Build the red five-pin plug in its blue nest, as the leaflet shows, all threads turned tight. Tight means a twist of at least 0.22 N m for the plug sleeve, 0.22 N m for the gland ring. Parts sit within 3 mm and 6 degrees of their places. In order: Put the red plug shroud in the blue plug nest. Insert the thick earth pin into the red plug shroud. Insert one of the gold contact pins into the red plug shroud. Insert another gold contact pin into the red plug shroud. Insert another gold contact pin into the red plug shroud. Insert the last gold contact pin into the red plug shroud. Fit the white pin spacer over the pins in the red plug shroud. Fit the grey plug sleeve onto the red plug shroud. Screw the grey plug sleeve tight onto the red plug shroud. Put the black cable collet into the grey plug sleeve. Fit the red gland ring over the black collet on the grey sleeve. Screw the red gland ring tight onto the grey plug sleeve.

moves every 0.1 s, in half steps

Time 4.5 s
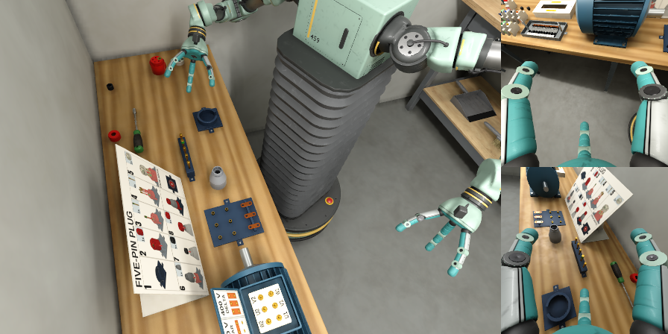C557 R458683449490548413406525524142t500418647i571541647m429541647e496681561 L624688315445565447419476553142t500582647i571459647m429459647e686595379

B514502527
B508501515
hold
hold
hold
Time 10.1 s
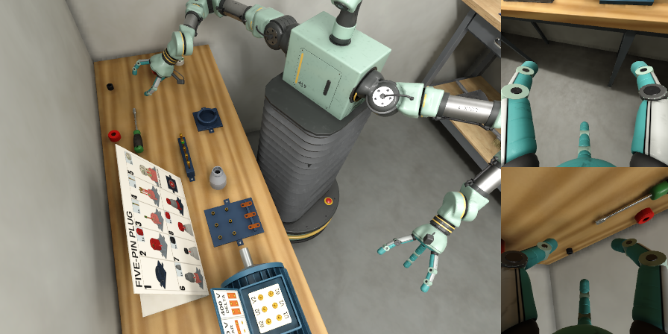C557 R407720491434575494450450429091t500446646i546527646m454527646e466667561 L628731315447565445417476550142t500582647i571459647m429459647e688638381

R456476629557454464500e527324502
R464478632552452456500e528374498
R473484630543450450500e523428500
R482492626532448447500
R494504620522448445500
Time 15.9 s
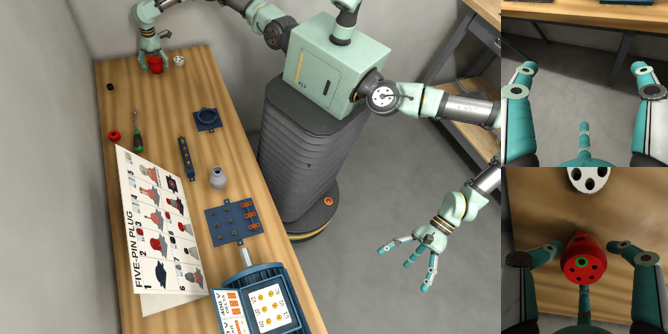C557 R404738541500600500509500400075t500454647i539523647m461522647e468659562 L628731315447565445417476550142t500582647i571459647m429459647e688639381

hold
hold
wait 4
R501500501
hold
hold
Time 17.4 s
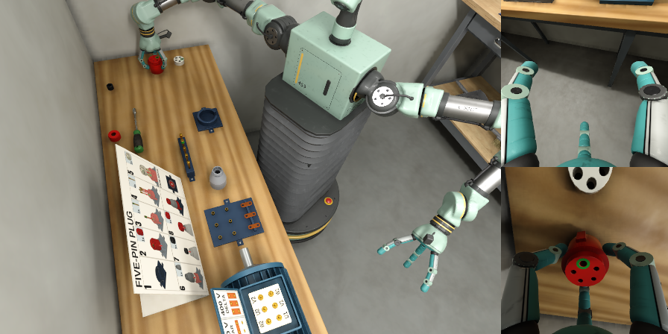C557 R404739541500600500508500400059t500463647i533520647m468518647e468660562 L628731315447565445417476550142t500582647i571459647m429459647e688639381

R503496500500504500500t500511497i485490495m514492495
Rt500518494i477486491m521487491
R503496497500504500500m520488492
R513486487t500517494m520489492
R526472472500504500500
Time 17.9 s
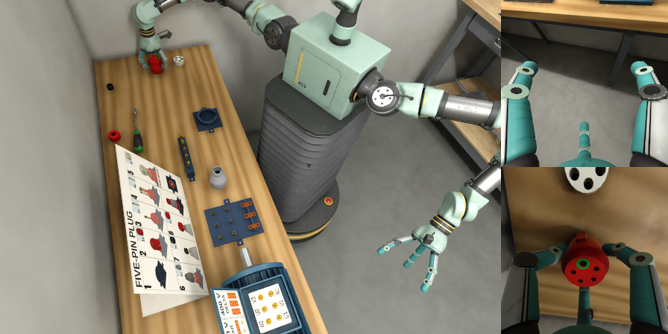C557 R404739541500600500506500400057t500464646i532519647m469517646e468659562 L628731315447565445417476550142t500582647i571459647m429459647e688639381

R549464447500508500500
R569462425500512500500
R586466408500514500500
R594468398500516500500
R596470395499516499500
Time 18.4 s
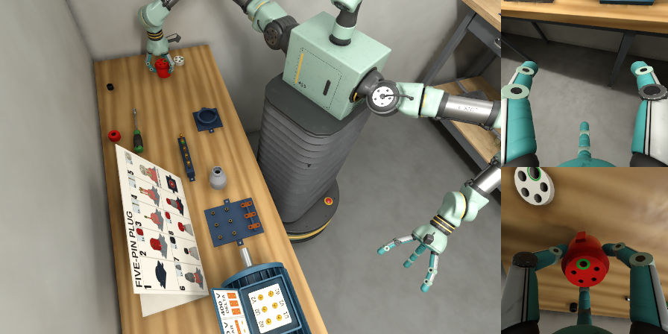C557 R417732526500600500498500400057t500464646i532519647m469518646e471646562 L628731315448565445417476550142t500582647i571459647m429459647e688638381

R595474394499518499500
R595476394499520499500
R594478393499520499500
R594478393499522499500
R594480393499522499500
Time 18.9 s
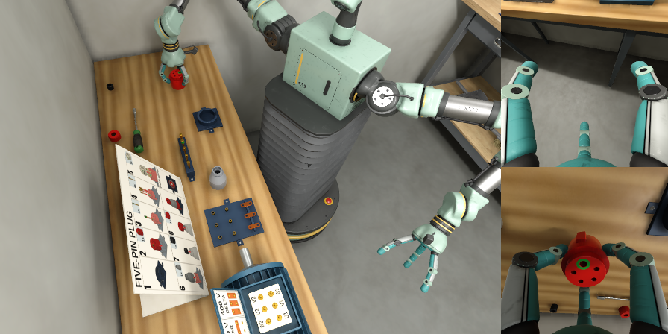C557 R436728504500600500485500401057t500464646i532519647m469518646e469639558 L628731315448565445417476550142t500582647i571459647m429459647e688638381

R595484394499522501500
R595486394499520501500
R595490394499518501500
R595494394499518499500e459444381
R591500398499516499500e462452372
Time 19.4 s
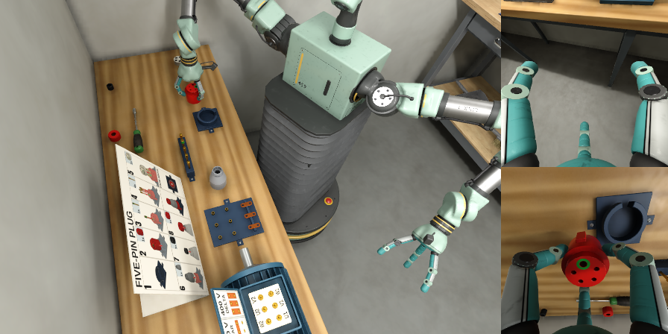C557 R455725482499600501471500404057t500464646i532519647m469518646e462628540 L628731315448565445417476550142t500582647i571459647m429459647e688638381

R581508408497514497500e467464374
R562516429e473480392
R543522453497506497500e479496420
R523518475497504500500
hold
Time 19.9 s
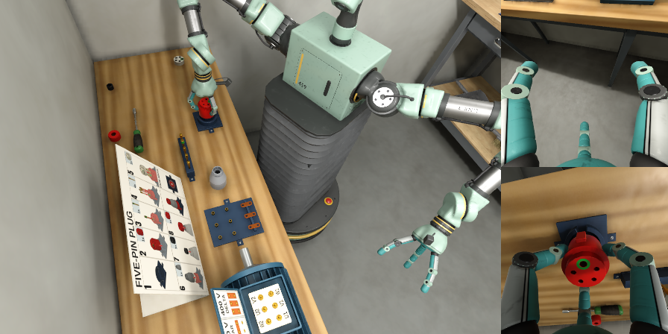C557 R468729467500600500465501406057t500464646i532519647m469518646e456624519 L628731315447565445417476550142t500582647i571459647m429459647e688639381

hold
Rt500516495i479486491
hold
hold
hold
R500498503
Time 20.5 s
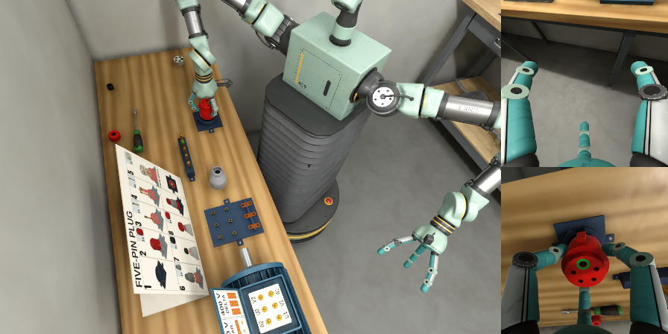C557 R468729467500600500464500407056t500464646i532519646m470518646e456624519 L628731315447565445417476550142t500582647i571459647m429459647e688639381

R499500504
R497500506
hold
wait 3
R500500503500502500500
R501504504500504500500
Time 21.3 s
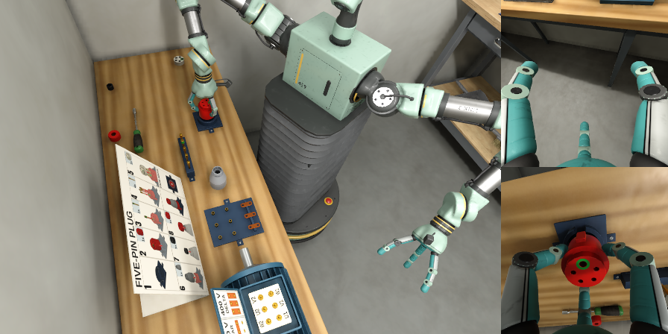C557 R468729467500600500465500407056t500464646i532519646m470518646e456624519 L628731315447565445417476550142t500582647i571459647m429459647e688639381

R500508506500506500500
R501510504
R501512504
R500512503
R500512503
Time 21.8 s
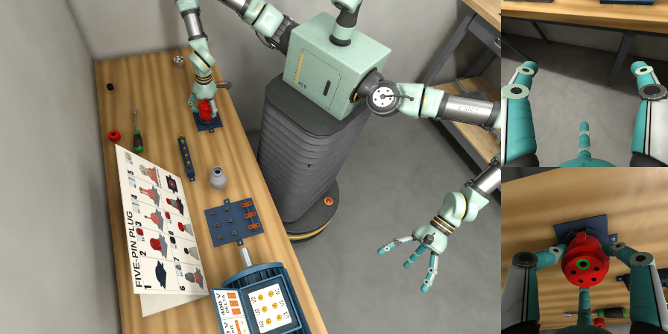C557 R468732468500600500462500408056t500464646i532519646m470518646e455626518 L628731315447565445417476550142t500582647i571459647m429459647e688639381

R500512503
R501512501
R501512501
R501512501
R501510501
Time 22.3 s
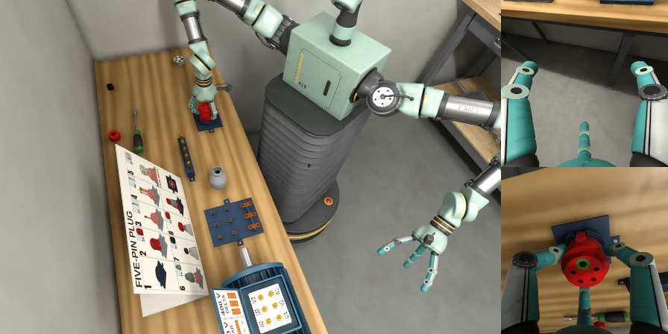C557 R468735468500600500462500408056t500464646i532519646m469517646e454628517 L628731315447565445417476550142t500582647i571459647m429459647e688639381

R501510501
R501510501
R500510503
hold
hold
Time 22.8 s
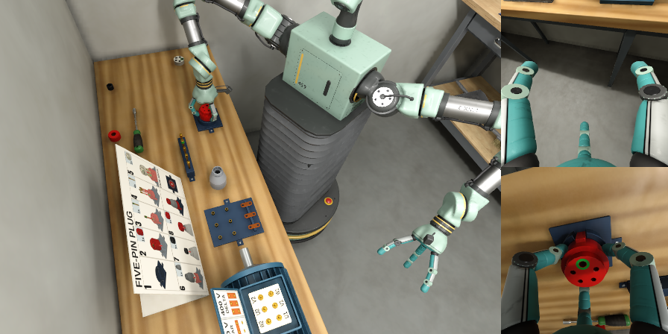C557 R468737468500600500462500408056t500464646i532519646m469517646e453629516 L628731315447565445417476550142t500582647i571459647m429459647e688639381

hold
R501500501t500512496i484490494m515491495
R501502501t500504499i494496499m505497499
Rt500499500i501500500m499500500
R500496503t500499500i502501500m498501500
R500476503t500498500i503502500m498502500
R500452503t500497500i504502500m497503500e520468514
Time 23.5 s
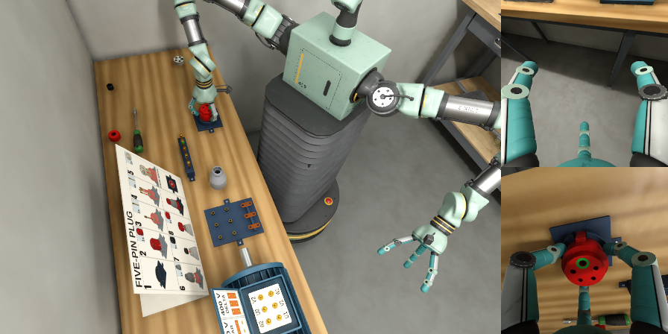C557 R468737468500600500462500408062t500461646i534520646m467518646e453629516 L628731315447565445417476550142t500582647i571459647m429459647e688639381

R501434501t500495500i505503500m495504500e527456522
R503432503i503502500e528456523
R503452503e520470514
R500474503e511484506
Re503496500
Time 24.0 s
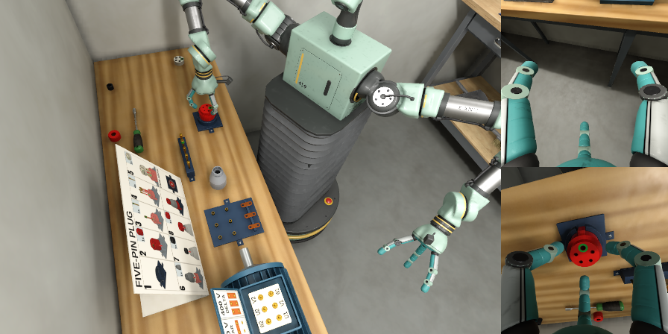C557 R468726468500600500462500407072t500456646i538522646m462522646e458621521 L628731315447564445417476550142t500582647i571459647m429459647e688639381

hold
hold
hold
R493488484500498500500t500508500i493496500m507496500
R486482466500496500500t500512500i490494500m510494500
R475478443500492500500t500512500i490494500m510494500
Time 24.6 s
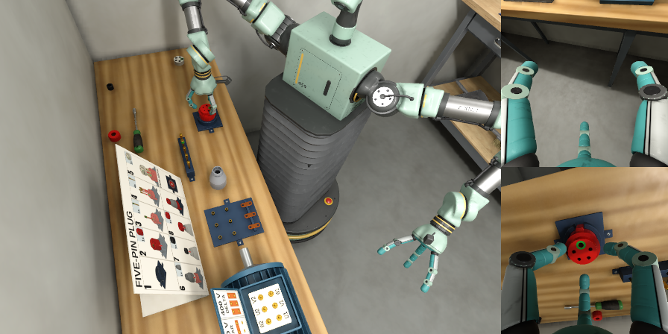C557 R467725466500600500463500407060t500463646i533519646m467519646e458620519 L628731315447565445417476550142t500582647i571459647m429459647e688639381

R471482433500490500500t500511500i490494500m510494500
R469486427500490500500t500511500i490494500m510494500e490504438
R469490425500490500500t500511500i490494500m510494500e481520446
R469492425500488500500t500501500i498499500m502499500e480526447
R467494426500488500500t500507497i491495496m509495496e484522443
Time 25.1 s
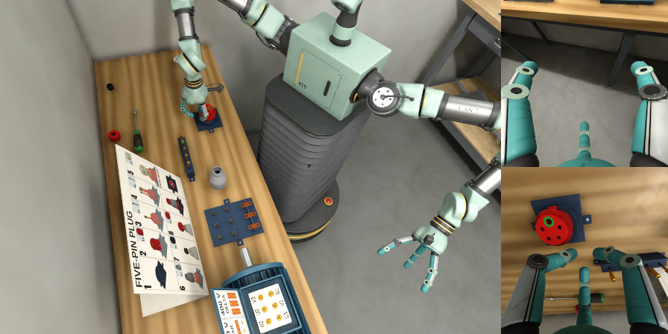C557 R461722451500600501469501405029t500478646i520512646m480511646e456621507 L628731315447565445417476550142t500582647i571459647m429459647e688639381

R467494426500488500500t500501500i498499500m501499500
R467496426499488501500t500507498i492496497m508496497
R469496425499488501500t500510496i487493494m513493494e491522439
R469498425499488501500t500499501i501500501m499500501e485536445
R469500427499490499500t500502499i496498499m503498499e485540445
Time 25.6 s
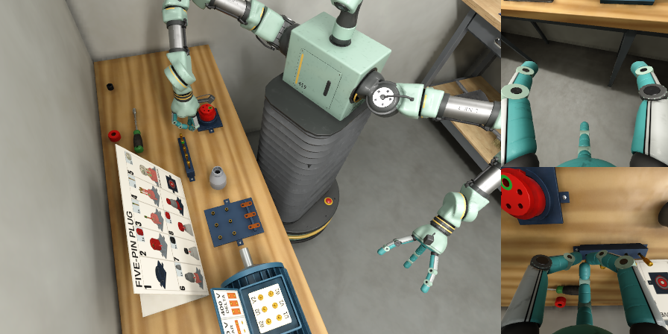C557 R454722435500600501478501402007t500487643i509506642m491505642e454625494 L628731315447565445417476550142t500582647i571459647m429459647e688639382

R470504432499492499500t500494503i507504504m493504504e491534445
R477512447499494499500t500502500i498499500m502499500
R485520464499496501500t500496502i505503503m495503503
R493526484
R496526496i504502502
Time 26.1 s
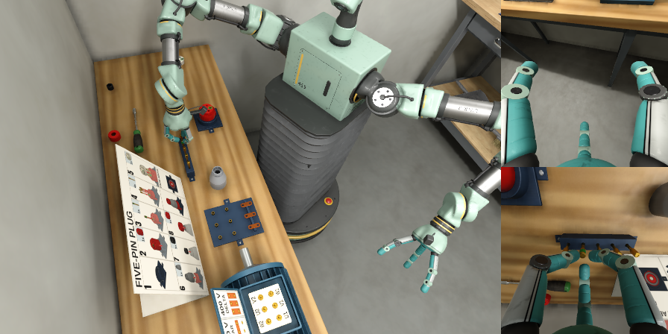C557 R449725424500600501482501402019t500482646i515509646m485508646e452630485 L628731315447565445417476550142t500582647i571459647m429459647e688639382

R500520503
hold
hold
hold
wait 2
R498500507
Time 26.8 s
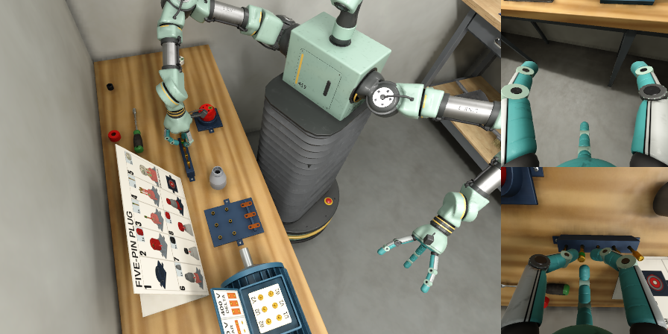C557 R449727424500600500482500402022t500481646i516509647m484509646e452632484 L628731315447565445417476550142t500582647i571459647m429459647e688639382

R498502510
hold
R500500508
hold
hold
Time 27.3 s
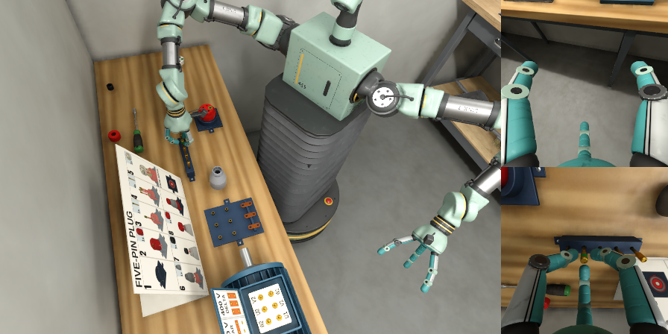C557 R449728425500600500482500402022t500481646i516509647m484509646e452632485 L628731315447565445417476550142t500582647i571459647m429459647e688639382

hold
Rt500503500i496498500m503498500
R499496501t500504500i496497500m504498500
R499498501t500504500i495497500m504498500
Rt500504500i495497500m504498500
R501500501499498499500t500504500i495497500m504498500
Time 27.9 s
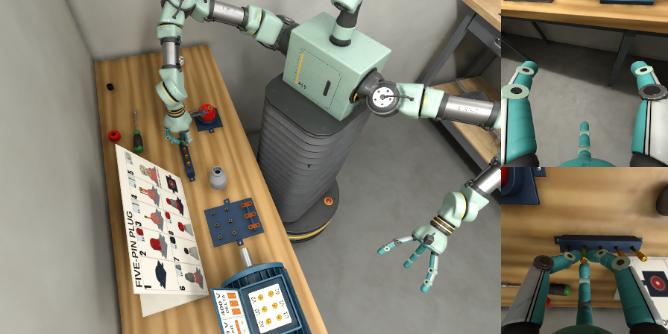C557 R449728425500600500482500402011t500486646i511506647m488507647e452632485 L628731315447565445417476550142t500582647i571459647m429459647e688639382

R501496501t500504500i495497500m504497500
R501474504t500499500i500500499m505497500
R501450504500498500500t500503498i494496496m505497497
R501430504t500509495i488493492m510494493
R504422507t500511495i487492493m510494493
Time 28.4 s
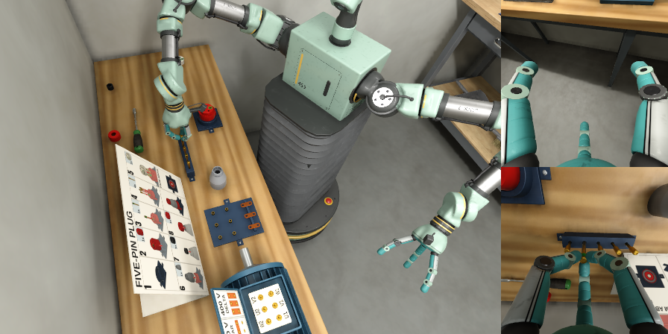C557 R449720425500600500483500401007t500486646i509506646m491505646e453629487 L628731315447565445417476550142t500582647i571459647m429459647e688639382

R511430526500502500500e512464533
R522440548500504500500e510466554
R536452577500506500500i489492493
R548460598500508500500
R555468611500508500500
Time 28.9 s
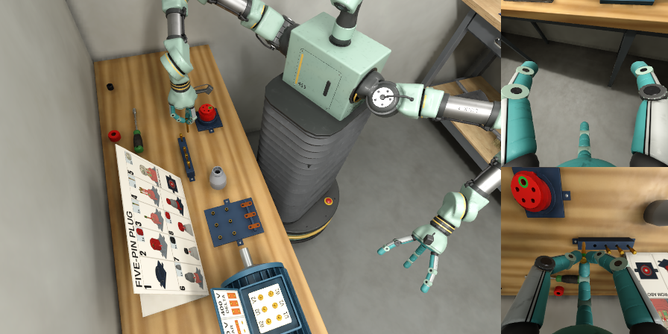C557 R455710437500600500480500402007t500487646i509506647m491505646e456621499 L628731315447565445417476550142t500582647i571459647m429459647e688639382

R559476615501510499500e518480608
R558484617501510499500t500511495i488491492m511494493e518492611
R558490617501510499500t500512494i486490491m513493492e518502611
R553498610t500513493i485489490m514492491e520508604
R549504597500506500500e517514592
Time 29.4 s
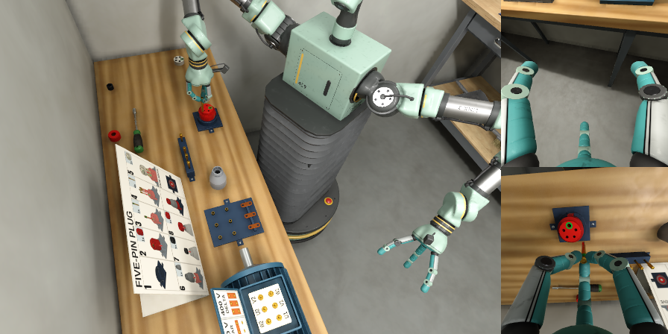C557 R467707460500600499474500403006t500487646i509505647m491505646e460619522 L628731315447564445417476550142t500582647i571459647m429459647e688639381

R538510574e512520569
R527514554501504499500t500511495i488490492m511493493
R514512531t500509495i490491493m509494494
hold
hold
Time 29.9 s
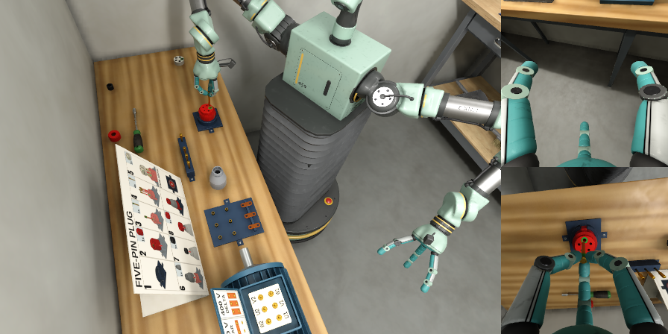C557 R471710469501600500472500404007t500487646i509505647m491505646e461622533 L628731315447565445417476550142t500582647i571459647m429459647e688639381

hold
R503506500501500496500
R501514499502500493500
R501522499502500493500
R500528500
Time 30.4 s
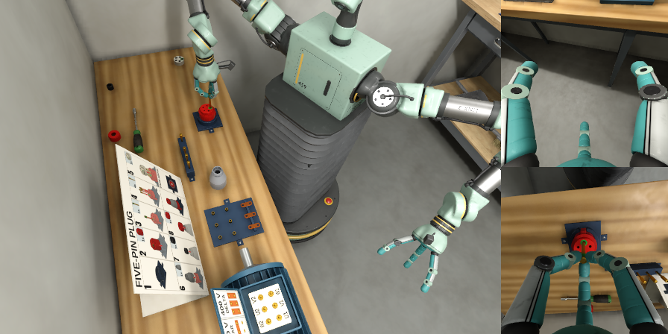C557 R471712468504600501472502404007t500486646i509505647m491505646e460623531 L628731315447565445417476550142t500582647i571459647m429459647e688639381

R500536500
R501544501
R501548501i491491494m509494495
R500550503
R500548503e479534487
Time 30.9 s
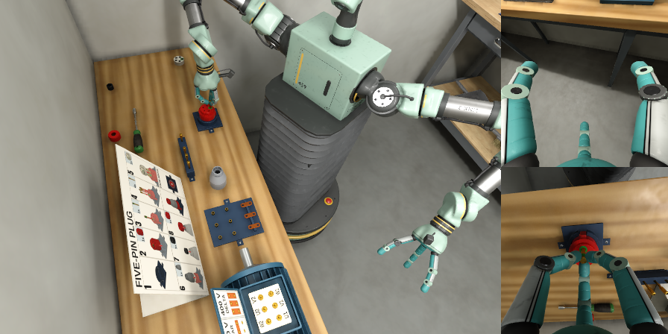C557 R471722468504600501472502404007t500486646i509505647m491505646e457627528 L628731315447565445417476550142t500582647i571459647m429459647e688639381

R500542503
R500526503
R500512503
hold
Rt500512494i489490492m510494494
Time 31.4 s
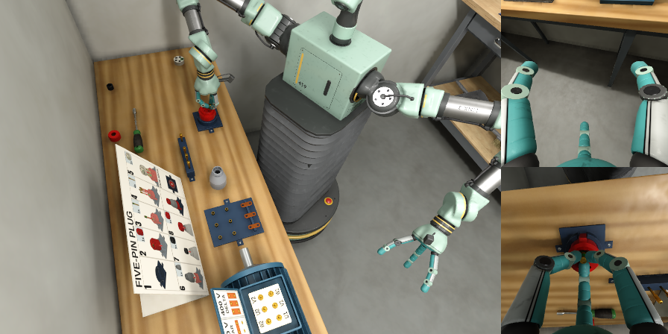C557 R471726468504600501472502404007t500486646i509505647m491505646e454631526 L628731315447565445417476550142t500582647i571459647m429459647e688638381

Rt500513494i487489491m511493493
Rt500514493i486488490m513492492
Rt500507497i493494496m507496496
R500502503t500499500i500500501m500500501
Rt500498500i501501500m498501500
Rt500497500i502501500m497502500
R500488503t500497499i503502499m497502499
R501464501t500498500
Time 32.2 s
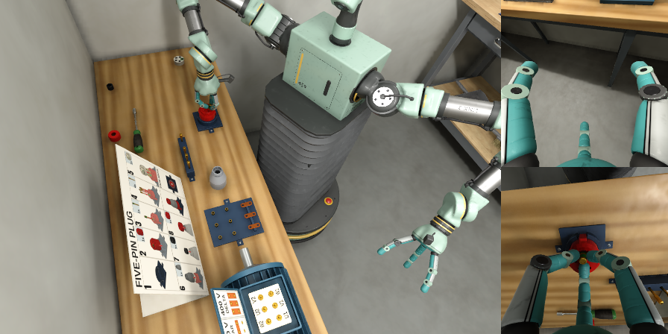C557 R471726468504600501472502404014t500482646i511506647m488506646e454631526 L628731315447565445417476550142t500582647i571459647m429459647e688639381

R497448494t500499500i505503500m497502500
R488448481t500501500
R470462457t500501500m498502501
R452476430500500503500i501501500e493480435
R438490407
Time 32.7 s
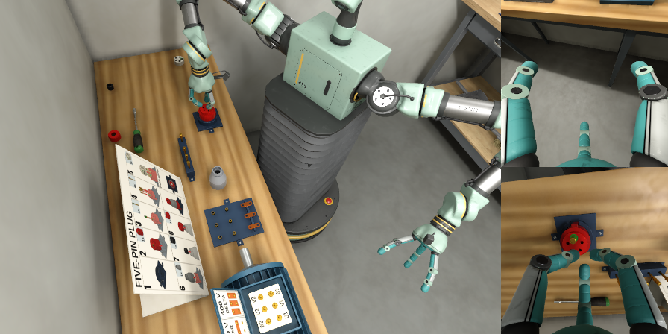C557 R466718461503600501472502404019t500483646i516509647m485509646e456625523 L628731315447564445417476550142t500582647i571459647m429459647e688638381

R430498396499500504500m499500500
R427504393m499500500
R427510393499500504500e483514396
R432516401499500504500
R441522413
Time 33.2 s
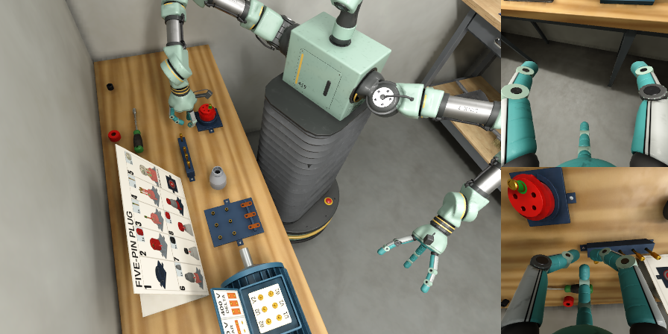C557 R451720438501600501472502404019t500483646i516509647m485509646e453626501 L628731315447565445417476550142t500582647i571459647m429459647e688639382

R456528437497500503500
R472532463
R488534484
R497534497
R500528503
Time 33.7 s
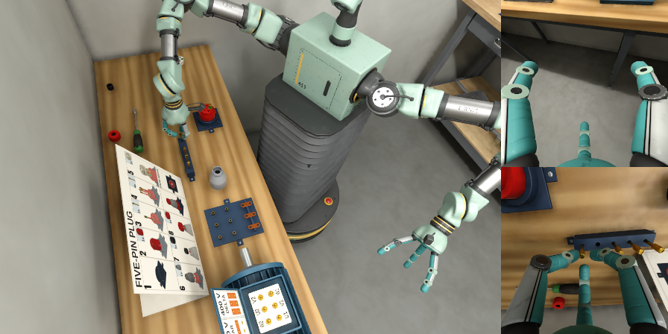C557 R447727431500600500472500404019t500483646i516509647m485509646e451631492 L628731315447565445417476550142t500582647i571459647m429459647e688639382

hold
hold
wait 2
R500500506
R501502510
hold
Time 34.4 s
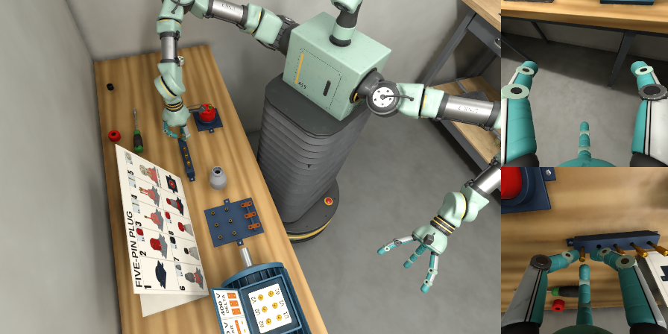C557 R447729432500600500472500404019t500483646i516509647m485509646e451632492 L628731315447565445417476550142t500582647i571459647m429459647e688639382

hold
hold
hold
R500498503499500501500t500504500i496497500m504498500
hold
R499498504t500504500i496497500m504498500
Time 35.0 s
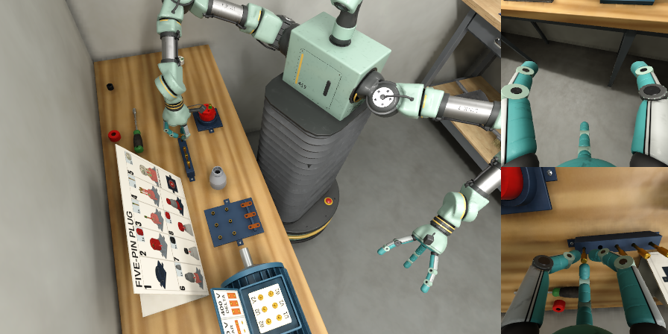C557 R447729432500600500472500404016t500485646i514508647m486508647e451632492 L628731315447565445417476550142t500582647i571459647m429459647e688639382

Rt500504500i495498500m504498500
R500500503500498500500t500504500i495498500m504498500
R500494503t500504500i495498500m504497500
R500474503t500502499i496498498m503498498
R500448503500498500500t500506497i491495494m509495494
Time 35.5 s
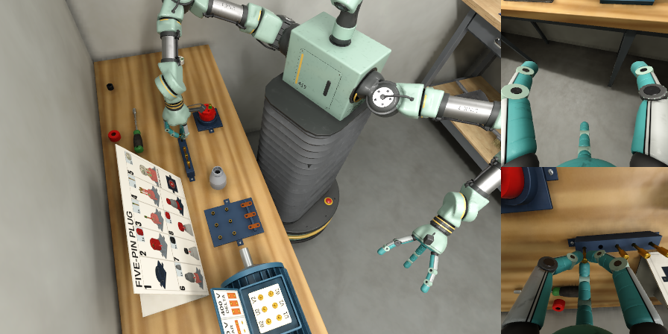C557 R447728433500600500473500404007t500489647i510506648m490506648e451632493 L628731315447565445417476550142t500582647i571459647m429459647e688639382

R501426504t500510494i486491490m514492490e514466517
R506416509t500511494i485491490m515492491e515462524
R514422529i486492491
R525430551m513492492
R537442581500502500500
